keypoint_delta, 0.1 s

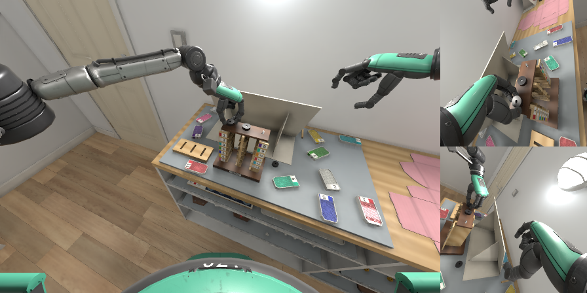R 339 200 369, -22 93 28, -60 -35 72, 41, tips 15 9 117, 15 86 118, 6 44 75, -10 40 66, -22 39 59. L 33 310 405, -1 100 1, -95 -1 -30, 19, tips 15 -29 124, 24 -66 126, 6 -61 125, -10 -40 59, -21 -41 53. Base. Head 0 45. Camera 540, 0 74 67, 100 0 0

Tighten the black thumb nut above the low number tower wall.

R500500500502502496497499503t500499500i500500500m500500500r500500500l500500499 L499500501514501513487501483t501490497i499506499m500502499r500499499l500500499 B500500500
